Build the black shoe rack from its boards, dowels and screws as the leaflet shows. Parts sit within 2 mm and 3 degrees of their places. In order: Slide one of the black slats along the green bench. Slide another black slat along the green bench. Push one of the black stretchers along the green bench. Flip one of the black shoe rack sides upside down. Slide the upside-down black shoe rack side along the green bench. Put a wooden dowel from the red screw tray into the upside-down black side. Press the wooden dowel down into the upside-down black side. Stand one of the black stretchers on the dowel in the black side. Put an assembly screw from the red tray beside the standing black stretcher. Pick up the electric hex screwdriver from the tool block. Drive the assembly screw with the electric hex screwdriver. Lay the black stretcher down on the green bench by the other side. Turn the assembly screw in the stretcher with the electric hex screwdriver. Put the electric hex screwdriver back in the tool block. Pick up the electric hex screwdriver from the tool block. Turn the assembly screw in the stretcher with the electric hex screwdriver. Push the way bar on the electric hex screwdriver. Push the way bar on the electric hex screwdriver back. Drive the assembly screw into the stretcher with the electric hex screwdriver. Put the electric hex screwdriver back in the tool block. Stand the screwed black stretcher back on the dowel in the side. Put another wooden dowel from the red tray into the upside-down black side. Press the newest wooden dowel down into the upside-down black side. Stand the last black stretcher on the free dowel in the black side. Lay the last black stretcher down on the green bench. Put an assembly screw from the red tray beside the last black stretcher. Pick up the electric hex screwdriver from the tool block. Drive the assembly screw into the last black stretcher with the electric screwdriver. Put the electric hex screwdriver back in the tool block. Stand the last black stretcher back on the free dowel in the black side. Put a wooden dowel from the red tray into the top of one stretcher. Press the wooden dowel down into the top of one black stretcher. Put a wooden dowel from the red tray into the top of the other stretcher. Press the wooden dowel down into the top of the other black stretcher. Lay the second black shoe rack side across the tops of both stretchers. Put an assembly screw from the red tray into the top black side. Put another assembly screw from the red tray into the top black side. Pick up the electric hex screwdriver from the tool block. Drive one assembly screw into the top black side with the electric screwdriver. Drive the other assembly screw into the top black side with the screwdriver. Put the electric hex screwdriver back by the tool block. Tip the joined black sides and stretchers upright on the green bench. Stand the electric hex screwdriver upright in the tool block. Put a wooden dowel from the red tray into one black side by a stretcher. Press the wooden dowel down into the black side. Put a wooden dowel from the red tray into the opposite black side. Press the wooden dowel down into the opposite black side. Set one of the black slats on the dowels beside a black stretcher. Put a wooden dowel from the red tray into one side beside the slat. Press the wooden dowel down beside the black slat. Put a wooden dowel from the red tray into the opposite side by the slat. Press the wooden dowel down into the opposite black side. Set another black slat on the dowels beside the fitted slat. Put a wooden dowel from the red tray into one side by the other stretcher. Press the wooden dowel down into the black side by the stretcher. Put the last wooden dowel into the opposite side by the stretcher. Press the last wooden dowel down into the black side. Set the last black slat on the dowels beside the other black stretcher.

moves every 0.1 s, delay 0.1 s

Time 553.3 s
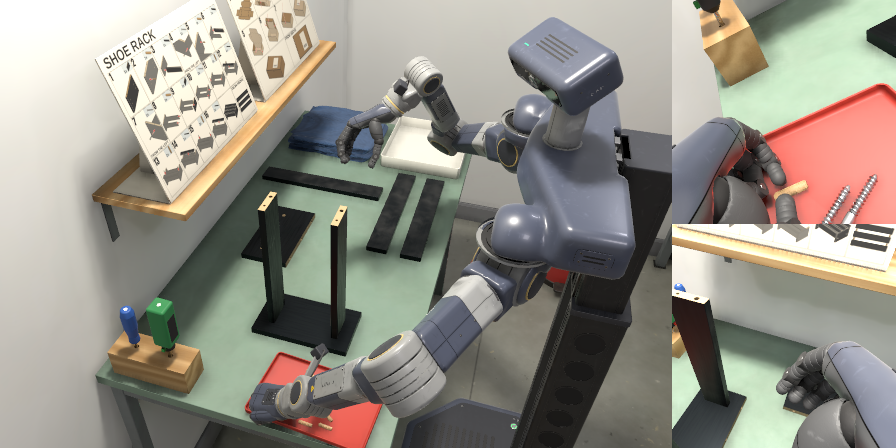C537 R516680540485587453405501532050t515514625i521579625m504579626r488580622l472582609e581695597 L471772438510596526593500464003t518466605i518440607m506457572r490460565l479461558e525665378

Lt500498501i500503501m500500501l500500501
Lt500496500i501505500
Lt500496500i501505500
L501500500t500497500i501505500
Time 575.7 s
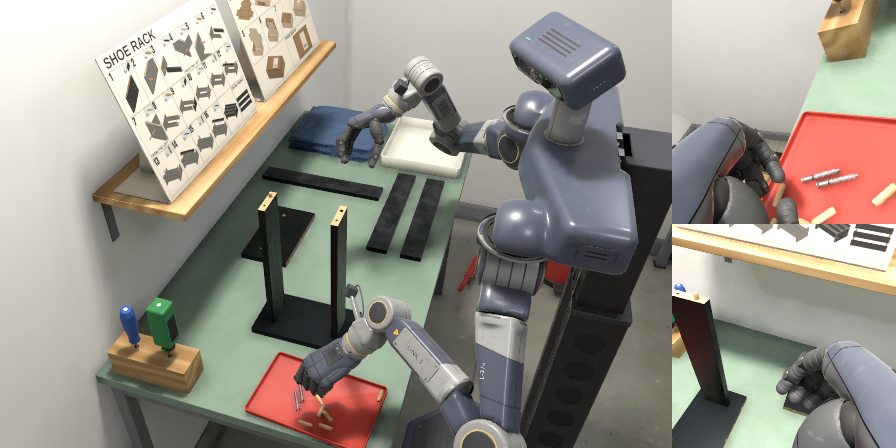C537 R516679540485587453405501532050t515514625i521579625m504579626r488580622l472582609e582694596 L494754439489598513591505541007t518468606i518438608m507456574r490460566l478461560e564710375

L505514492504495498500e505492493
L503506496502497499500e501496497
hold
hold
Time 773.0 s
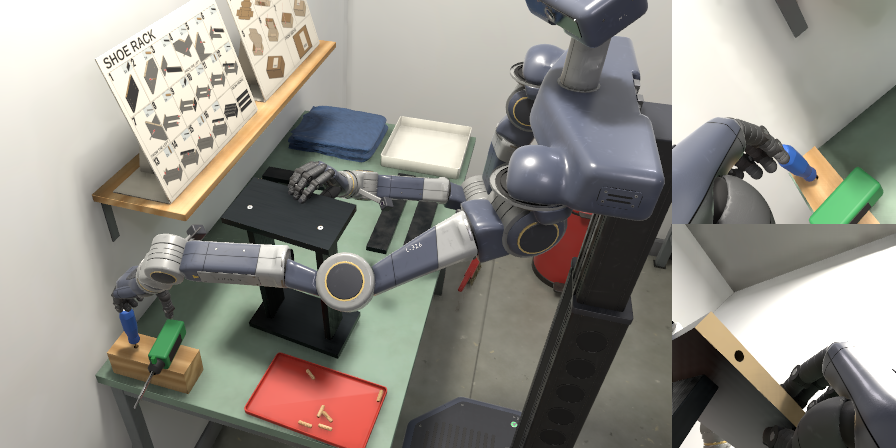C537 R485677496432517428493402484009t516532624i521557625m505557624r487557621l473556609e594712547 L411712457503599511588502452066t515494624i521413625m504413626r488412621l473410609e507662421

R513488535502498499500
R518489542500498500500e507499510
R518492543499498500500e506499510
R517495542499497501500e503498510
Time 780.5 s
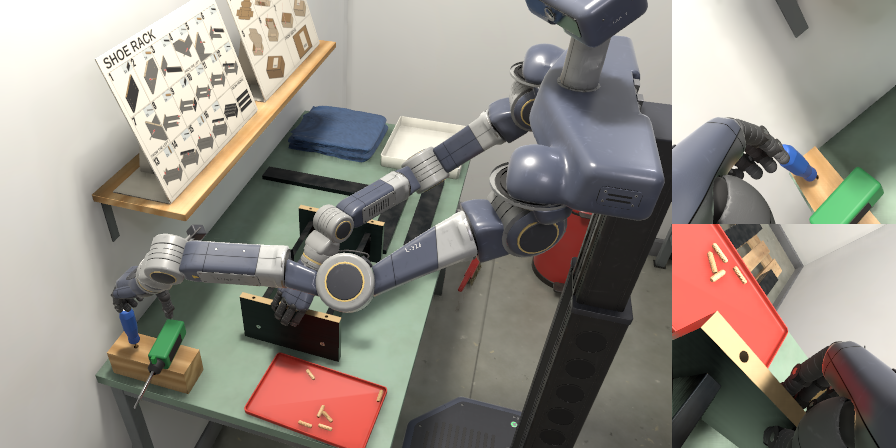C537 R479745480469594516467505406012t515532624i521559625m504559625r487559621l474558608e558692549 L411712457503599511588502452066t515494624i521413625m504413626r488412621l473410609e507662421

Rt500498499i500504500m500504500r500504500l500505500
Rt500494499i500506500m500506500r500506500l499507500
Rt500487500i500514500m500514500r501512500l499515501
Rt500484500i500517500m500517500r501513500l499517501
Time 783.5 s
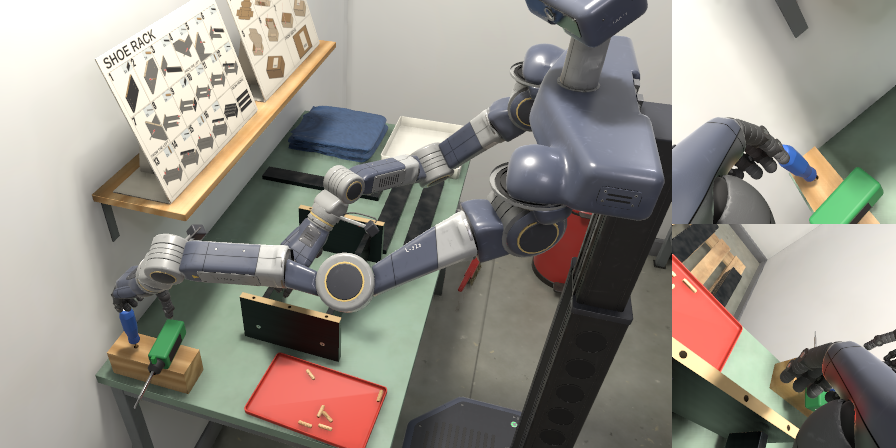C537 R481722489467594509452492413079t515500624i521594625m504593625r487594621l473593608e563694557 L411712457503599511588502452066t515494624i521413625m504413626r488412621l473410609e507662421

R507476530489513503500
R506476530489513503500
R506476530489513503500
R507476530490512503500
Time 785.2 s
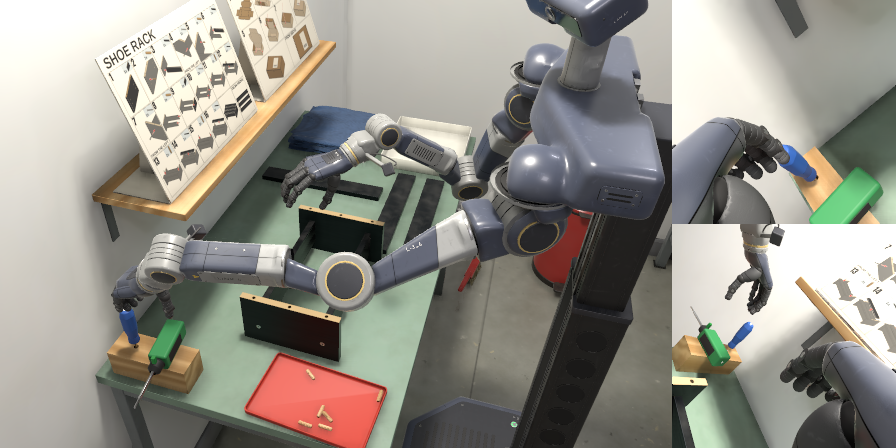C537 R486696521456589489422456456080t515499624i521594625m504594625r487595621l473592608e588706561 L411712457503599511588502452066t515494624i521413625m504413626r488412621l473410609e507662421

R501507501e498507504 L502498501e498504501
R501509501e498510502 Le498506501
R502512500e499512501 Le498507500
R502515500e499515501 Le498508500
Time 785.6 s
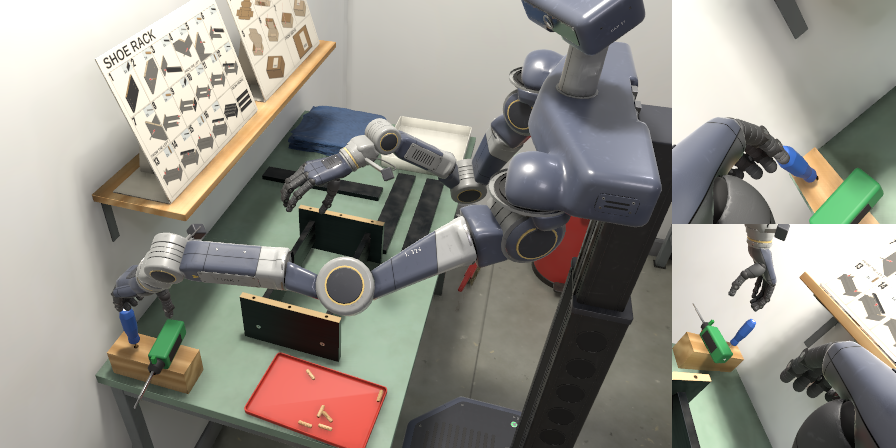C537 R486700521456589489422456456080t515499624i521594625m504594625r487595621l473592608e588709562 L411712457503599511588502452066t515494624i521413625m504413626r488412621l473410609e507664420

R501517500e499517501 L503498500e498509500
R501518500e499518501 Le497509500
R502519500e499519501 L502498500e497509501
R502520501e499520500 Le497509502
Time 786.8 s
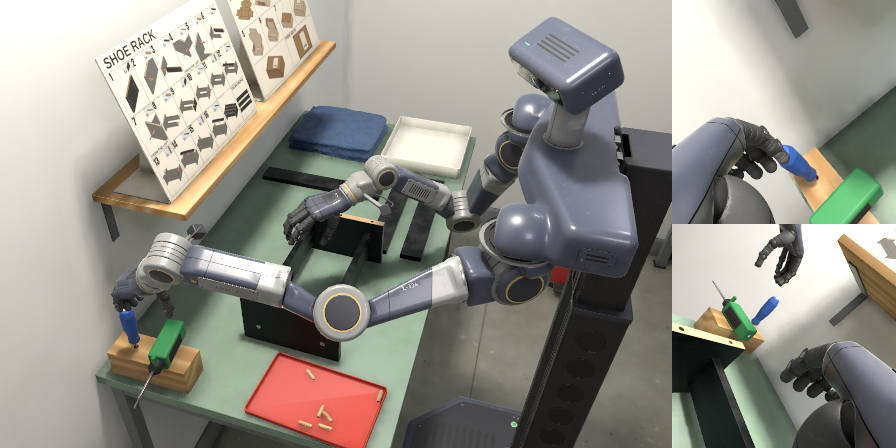C537 R486724521456589489422456456080t515499624i521594625m504594625r487595621l473592608e588734562 L411712457503599511588502452066t515494624i521413625m504413626r488412621l473410609e505678419

R501506500e499506500 L502500500
L502500500
hold
hold
R502500500
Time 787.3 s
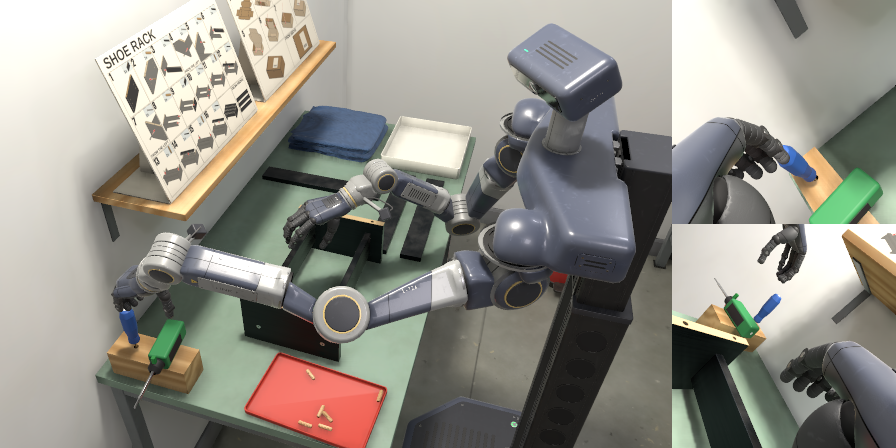C537 R486726521456589489422456456080t515499624i521594625m504594625r487595621l473592608e588736562 L411712457503599511588502452066t515494624i521413625m504413626r488412621l473410609e505679419

hold
Lt500497500i500501500m500502500r500502500l500502500
L502501501498499501500t500496500m500501500r500505500l500505500
L504502502495497503500t501481499i500509500m500505499
L505504504492496505500t500497500i500504500m500504500
L506507505489495507500t501483498i500509499m500506499
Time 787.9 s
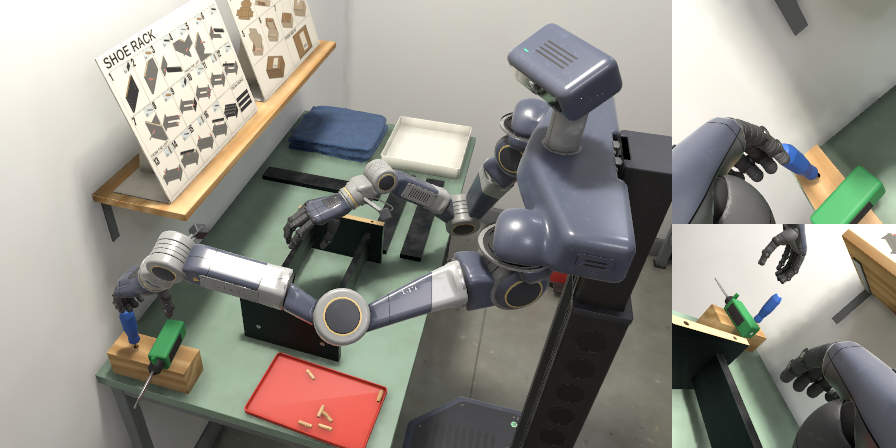C537 R486726521456589489422456456080t515499624i521594625m504594625r487595621l473592608e588736562 L411712457501600507589502454058t515488624i521415625m504415625r488416621l473415609e505680417

L506508506487494508500t500507500i500499500m500501500
L506508507487493508500
L506508507487493509500
L506509507486493509500
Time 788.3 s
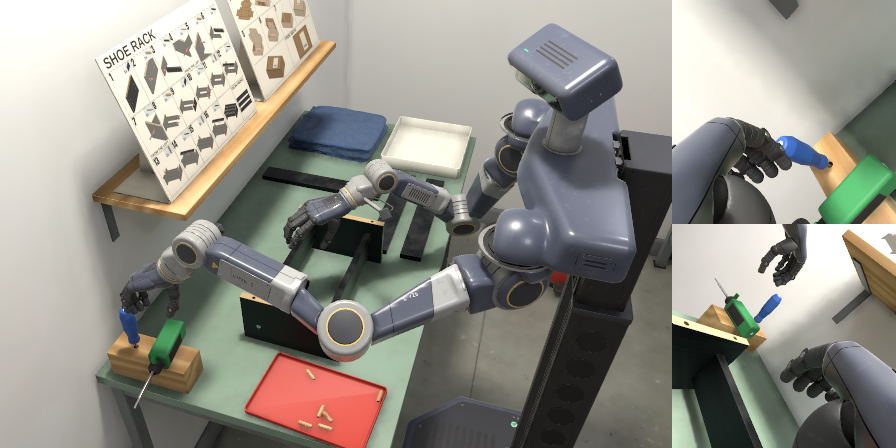C537 R486726521456589489422456456080t515499624i521594625m504594625r487595621l473592608e588736562 L413716459490599488592505461051t515484624i521419625m504418625r488417621l473415609e507684414

L505509506486493508500
L505509507487494508500
L505510507487494508500
L504512508486493509500
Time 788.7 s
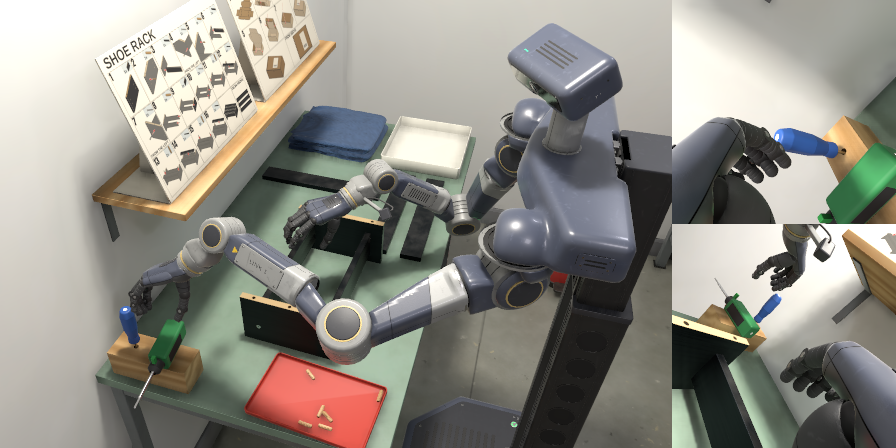C537 R486726521456589489422456456080t515499624i521594625m504594625r487595621l473592608e588736562 L414720461480592467595510470055t515488624i521418625m504418625r488417621l473415609e506686416

L502514509486493509500e496501521
L501516510486493508500
L500517509487493508500
L500518510487494508500
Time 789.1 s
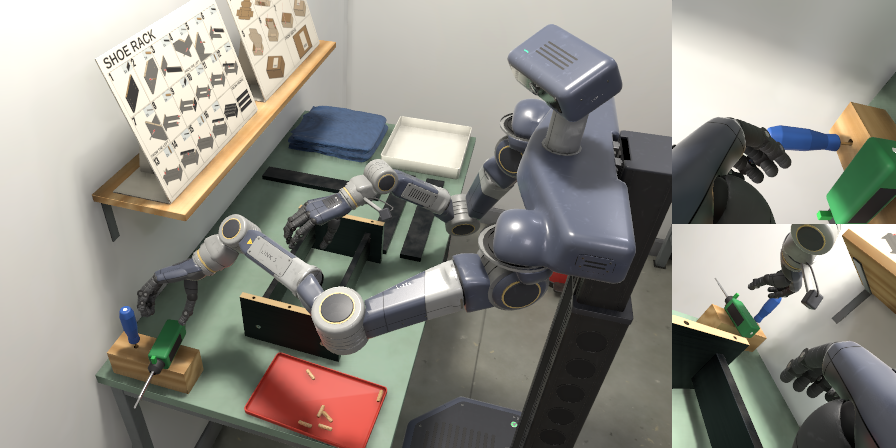C537 R486726521456589489422456456080t515499624i521594625m504594625r487595621l473592608e588737562 L414726464473580447596517477055t515488624i521418625m504418625r488417621l473415609e505687425

L500515509488494508500
L501512507490495507500
L501509504492497505500
L501505503495498503500
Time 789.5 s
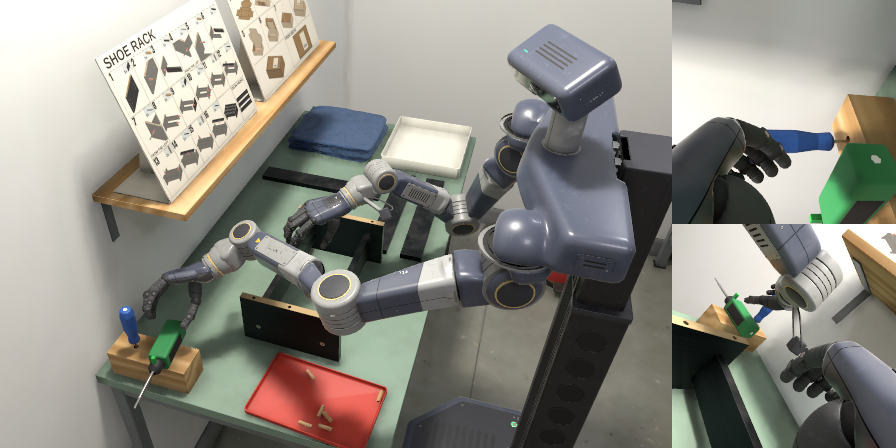C537 R486726521456589489422456456080t515499624i521594625m504594625r487595621l473592608e588737562 L413732467470566431595524482055t515488624i521418625m504418625r488417621l473415609e505690438

hold
hold
hold
hold
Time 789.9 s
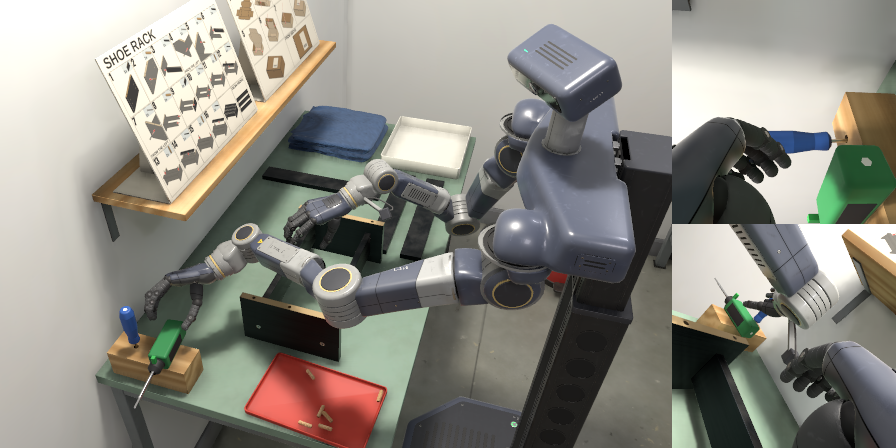C537 R486726521456589489422456456080t515499624i521594625m504594625r487595621l473592608e588737562 L413734468470562428595526483055t515488624i521418625m504418625r488417621l473415609e506691442

hold
L501500499
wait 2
L500504498500500499500
L499508496
L499513494499500498500
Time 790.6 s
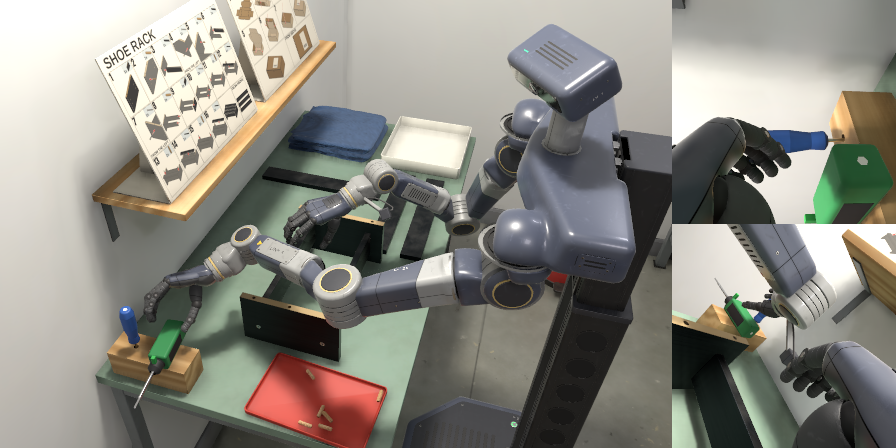C537 R486726521456589489422456456080t515499624i521594625m504594625r487595621l473592608e588737562 L413735467471562428595525483055t515488624i521418625m504418625r488417621l473415609e506691442

L498516493499501497500
L497518493499501497500
L497519493500500497500
L499517496500500498500
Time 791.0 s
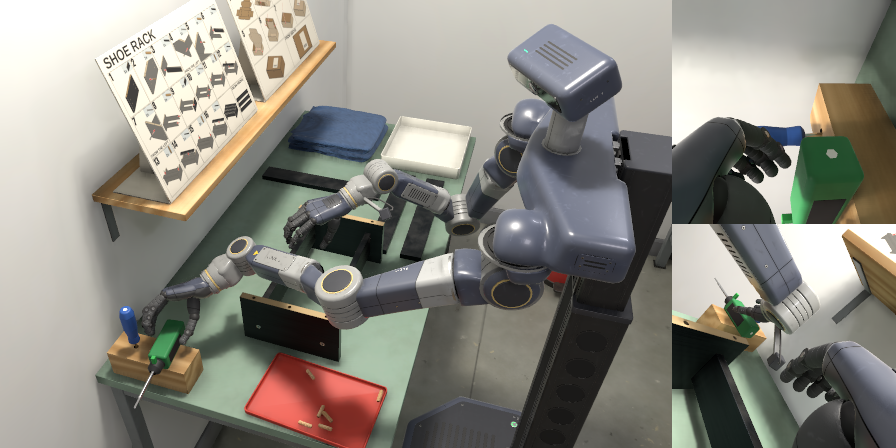C537 R486726521456589489422456456080t515499624i521594625m504594625r487595621l473592608e588737562 L411743464473563427596520482055t515488624i521418625m504418625r488417621l473415609e507694444

L501513499
L502509500
L502505500
hold
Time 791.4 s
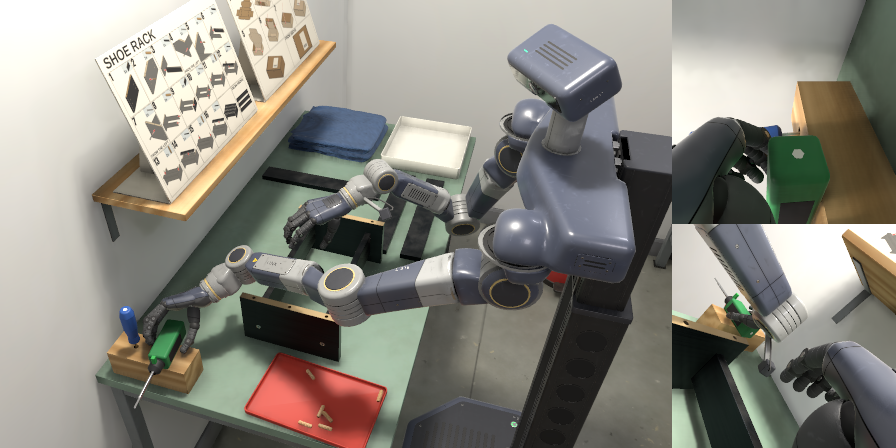C537 R486726521456589489422456456080t515499624i521594625m504594625r487595621l473592608e588737562 L411749464474563427596519482055t515488624i521418625m504418625r488417621l473415609e508696448

hold
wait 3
L502498499
hold
hold
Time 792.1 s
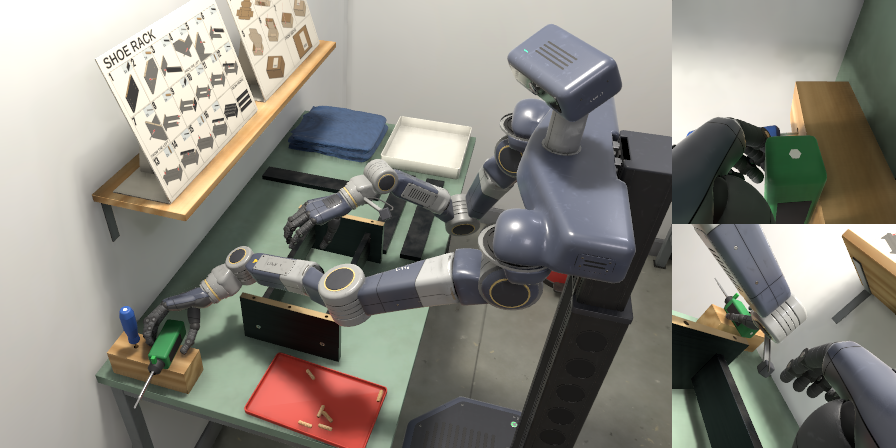C537 R486726521456589489422456456080t515499624i521594625m504594625r487595621l473592608e588737562 L411749464473563427596519482055t515488624i521418625m504418625r488417621l473415609e508696448

hold
L500499499t500494500i500505500m500505500r500505500l500506500
hold
L501499500i500505500r500505500l500506500
Lt500496500i500505500m500505500r500505500l500506500
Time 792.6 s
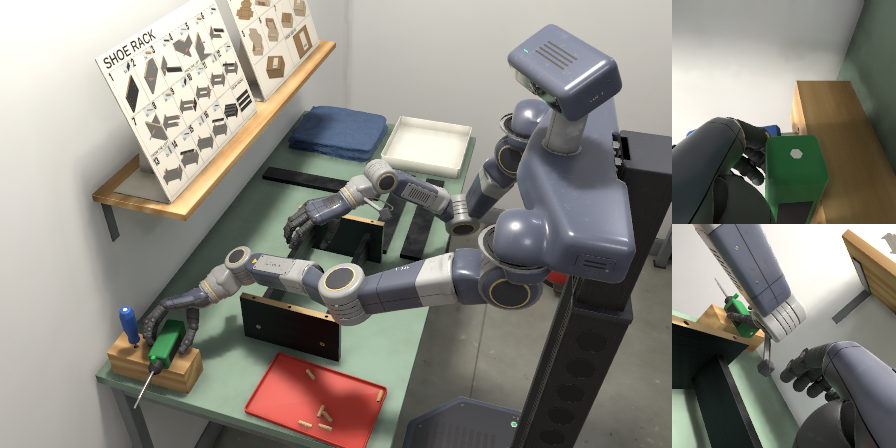C537 R486726521456589489422456456080t515499624i521594625m504594625r487595621l473592608e588737562 L411749463474563427596519482048t515485624i521422626m504422625r488421621l473420609e508696448

Lt500496500i500505500r500505500l500506500
Li500505500m500499500r500505500l500505500
Lt500501500i500501500m500499500r500505500l500505500
Lt501482497i500510498m500506499r500504500l500502500
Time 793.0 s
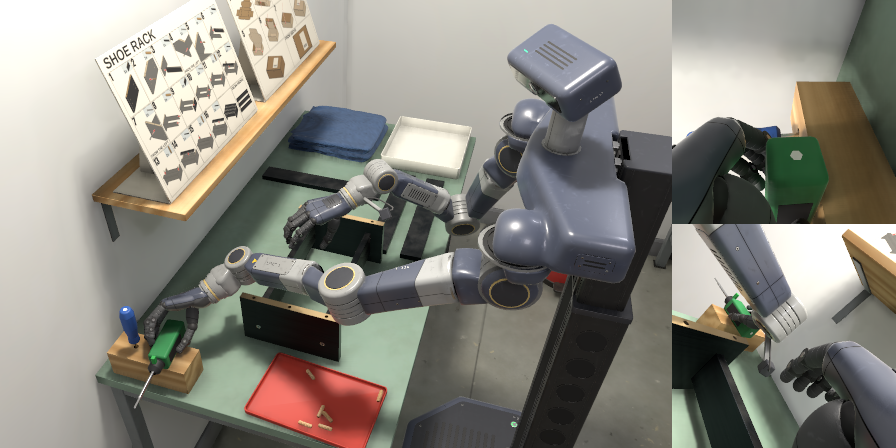C537 R486726521456589489422456456080t515499624i521594625m504594625r487595621l473592608e588737562 L410749464473563427596519482041t515481624i521426626m504423625r488426621l473427609e508696449

Lt503462487i499521494m500512497r500504499
Lt506450477i499529490m501516495r501508498
hold
L502500500t506451476i499531489m501518495l500502500
L501500500
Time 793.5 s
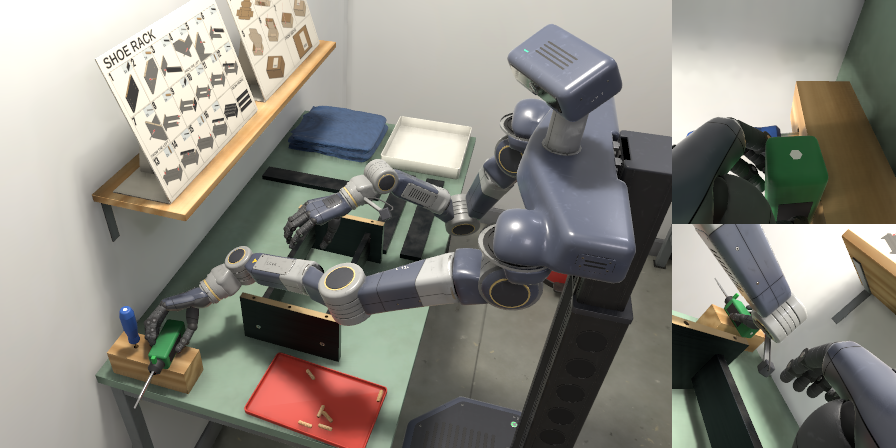C537 R486726521456589489422456456080t515499624i521594625m504594625r487595621l473592608e588737562 L411749464474563427596519482037t515478624i521428625m504424625r487427621l472429609e508696448

Ll500502500
hold
hold
Rt505503501i500503499m500501500
Rt533522500i501515496m500511500r500504500
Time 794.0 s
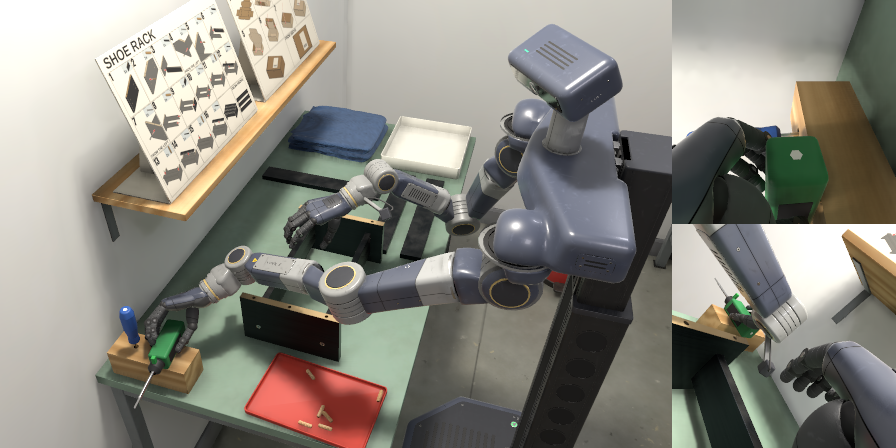C537 R486726521456589489422456456080t515499624i521594625m504594625r487595621l473592608e588737562 L411749464474563427596519482036t515478624i522428625m504425625r487428622l472431609e509696449

Rt554548487i503529489m500530497r499515498l497506497
Rt551571468i504541477m501542489r497535488l492519490
Rt517579454i504534476m501545479r496541480l489526483
Rt487562460m501526484r497527484l490523482
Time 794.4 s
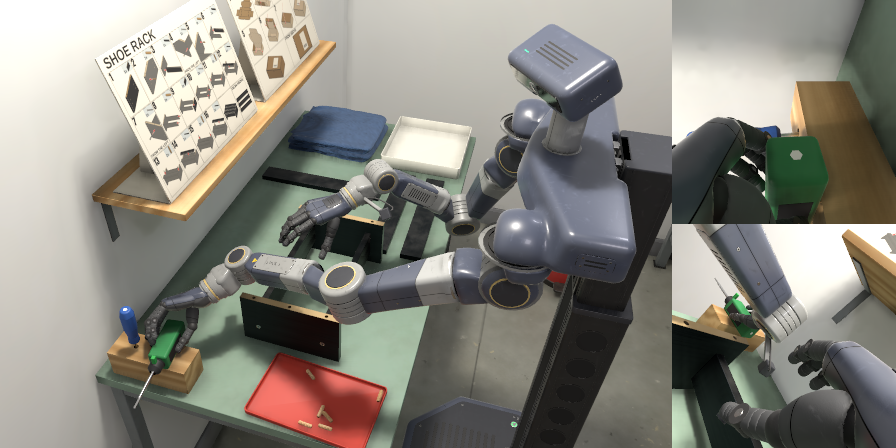C537 R486726521456589489422456456066t569542614i524623614m504623622r486612619l471598606e588737562 L411749464474563427596519482036t515478624i522428625m504425625r487428622l472431609e509696449

Rt484533477m500512489r498512490
Rt492508495i499498503m500501498r499503497 Lt507451475
Rt499493506i494477520m499481512r500493506l499500500
Rt494479513i491444530m499428516r502453518l502480511
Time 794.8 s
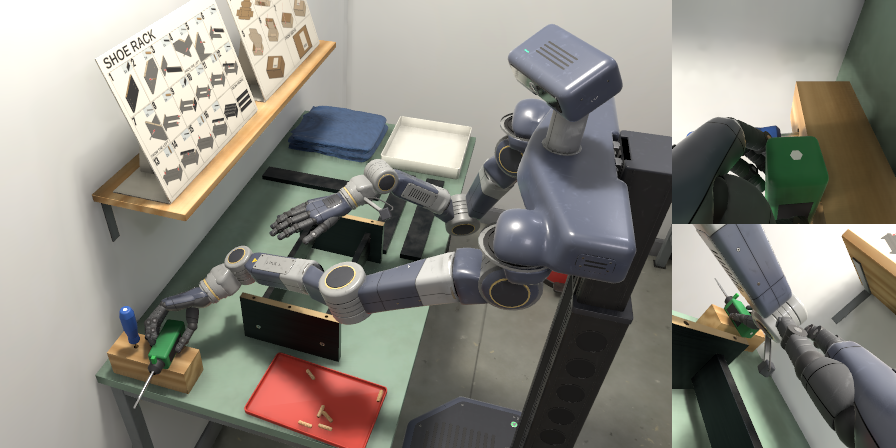C537 R486726521456589489422456456030t561601575i526642598m504649605r483640602l461618591e588737562 L411749464474563427596519482036t515478624i522428625m504425625r487428622l472431609e509696449

Rt482466512i492419523m501405487r506411498l510441508
Rt469458502i497430507m503422458r507414460l515425479
Rt470464493m504464454r504450451l512446459
Rt479478493i501485497m502491476l509480462
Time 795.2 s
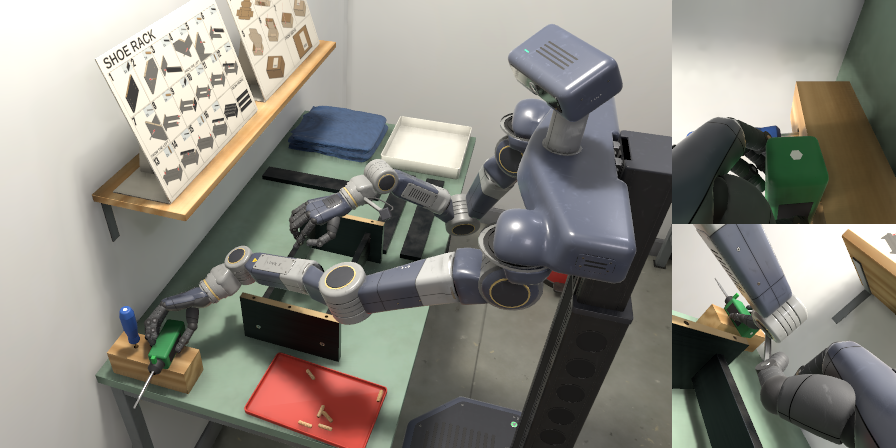C537 R486726521456589489422456456000t543569589i516564628m504553599r488553602l469559599e588737562 L411749464474563427596519482036t515478624i522428625m504425625r487428622l472431609e509696449

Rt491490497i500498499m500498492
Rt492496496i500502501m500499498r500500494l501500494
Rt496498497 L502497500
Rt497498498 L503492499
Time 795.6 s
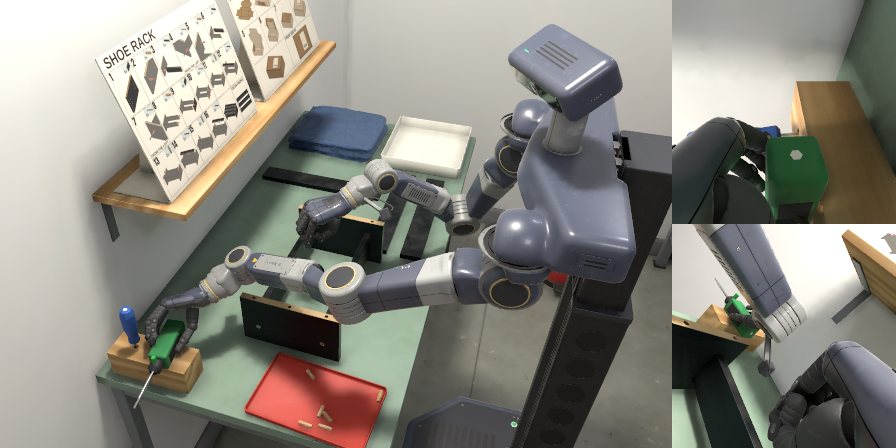C537 R486726521456589489422456456000t524546583i517548625m506544575r490540570l478539561e588737562 L411749464474563427596519482036t515478624i522428625m504425625r487428622l472431609e509696449

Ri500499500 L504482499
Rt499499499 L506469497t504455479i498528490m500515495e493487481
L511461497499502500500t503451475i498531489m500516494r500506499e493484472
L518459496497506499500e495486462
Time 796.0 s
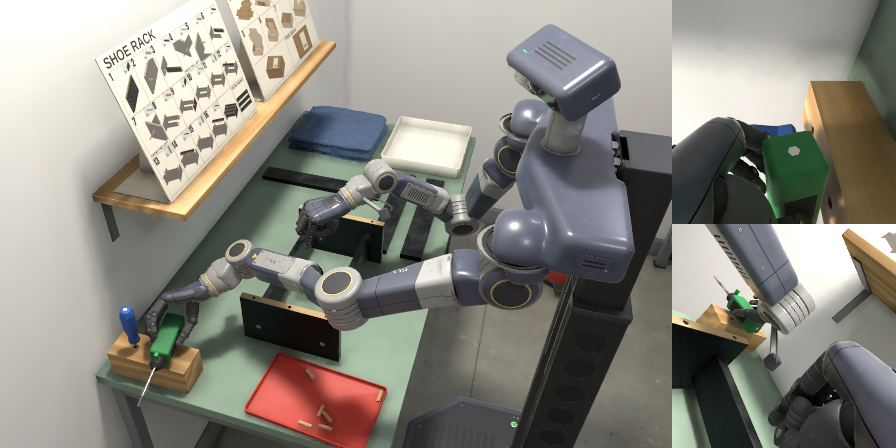C537 R486726521456589489422456456000t521544581i518547624m506543575r490540566l478539560e588737562 L412742464473563427596519481035t519477624i521427626m504426625r488431621l472431609e507694443

L524467495495510499500r501505499e498491458
L527481494492513498500i501532488m501515495r501505499
L528491495491515497500
L529495496491516497500t500452476
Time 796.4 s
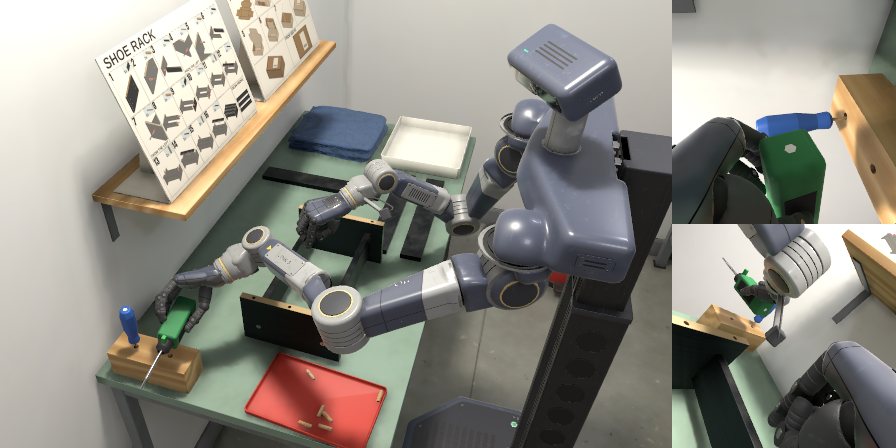C537 R486726521456589489422456456000t521544581i518547624m506543575r490540566l478539560e588737562 L421729462464558427593516466035t520477624i519427625m504427625r487433621l472431609e506690424

L529495496491516498500
L529495496492515498500e509495469
L529495495492515498500t499452476r501505499e509491471
L529495495491516497500
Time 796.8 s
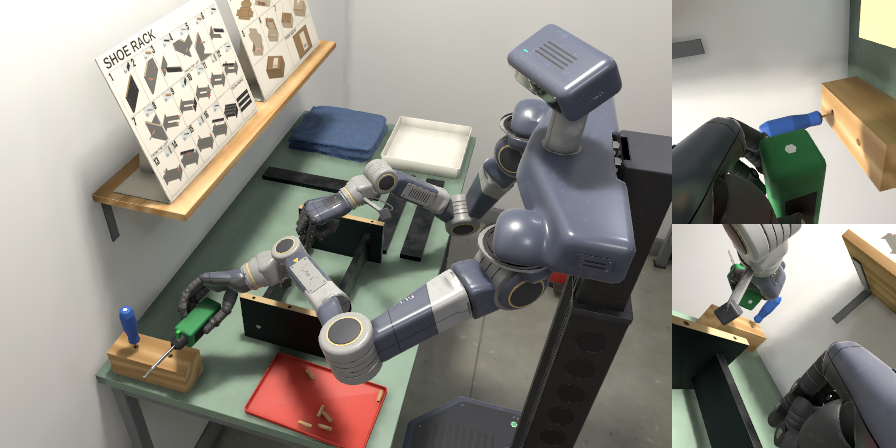C537 R486726521456589489422456456000t521544581i518547624m506543575r490540566l478539560e588736562 L432727460448551431582507444035t520477624i519427625m504427625r487433621l472431609e510689409

L528494495491516497500
L528495496491515498500t498452476
R499497495500500498500 L528495496491515498500
R494492486499500495500 L529495496492516497500e513482476
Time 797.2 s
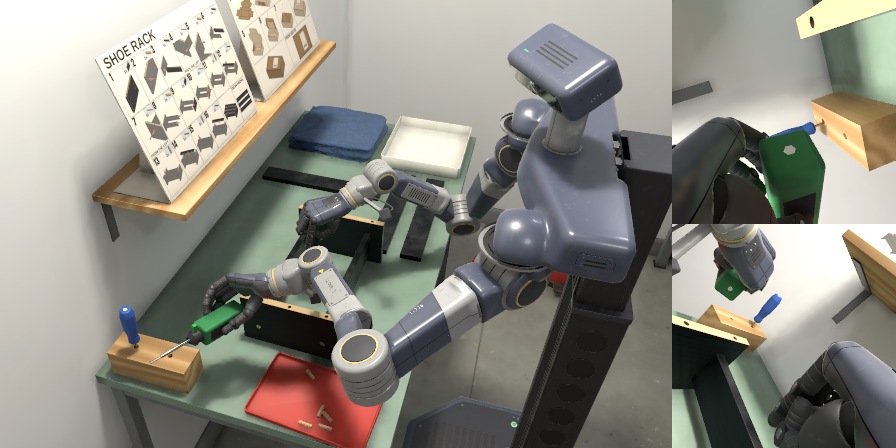C537 R486726521456589489422456456000t521544581i518547624m506543575r490540566l478539560e588736562 L444725458434544439566496425035t519477624i519427625m504427625r487432621l472431609e515685396

R489487474497501491500 L528494495492516497500e514479476
R484481464496501487500 L528494494492515498500e515481479
R481478457495501484500 L528495495492515498500e516479479
R479476455495501483500 L527495495491516498500e516476482
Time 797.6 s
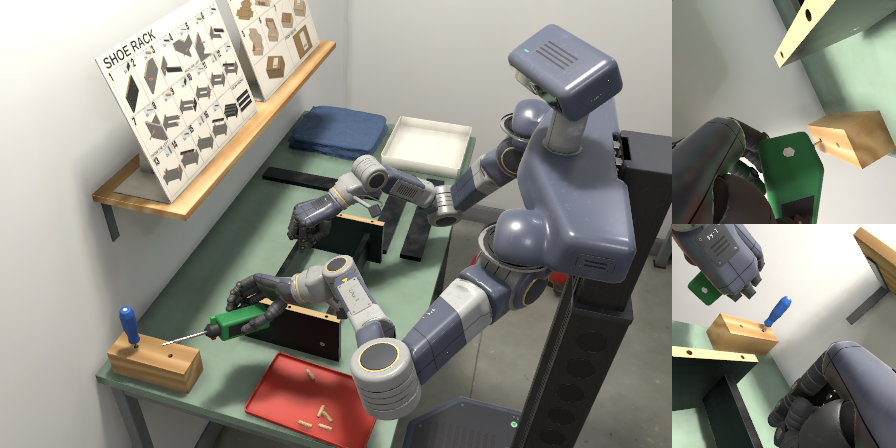C537 R482721510468594486416465458000t521544581i518547624m506543575r490540566l478539560e572728564 L456723457422540451546484413035t517477624i520427625m504426626r487431622l472431609e521677385

R480476454495501484500e467476489 L528494495491516498500t499452476r502507498e518474483
R480476454495501484500e454457470 L528494495492515498500e519472484
R479476455496501483500 L527494495492514498500
R480476455495501483500 L524495496493513498500
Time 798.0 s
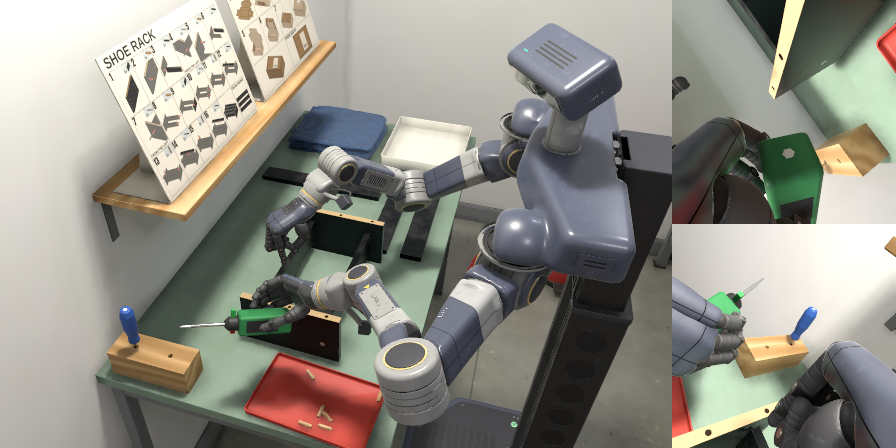C537 R473712490493598479409485461000t521544581i518547624m506543575r490540566l478539560e549710554 L467721455413537466524471407035t515477624i520427625m504426626r487430622l472431609e530666377

R481479458495501485500 L519496497495510498500
R483481462496501487500 L513497498496507499500
R487485471497501490500 L508498500498504499500
R492490481497501493500 L504498501
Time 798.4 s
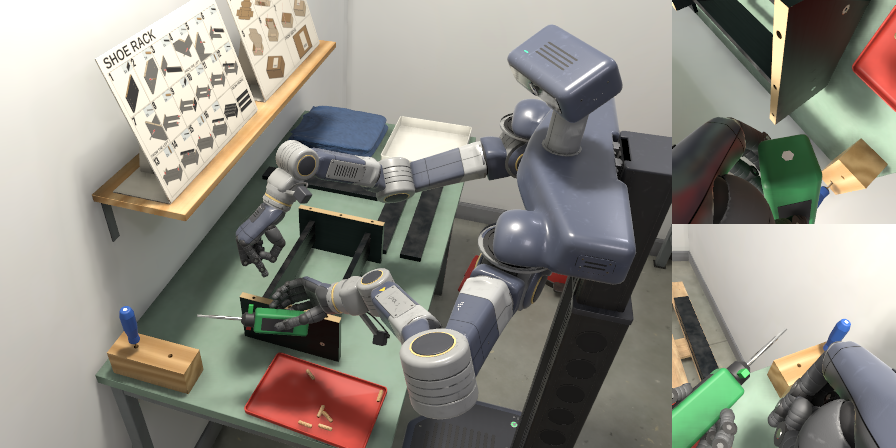C537 R465702470517595473407506463000t521544581i518547624m506543575r490540566l478539560e537689535 L475720453410537477508462408036t514477624i520427625m504425626r487430622l472431609e537656373

R496495491498501496500
R499498498
hold
hold
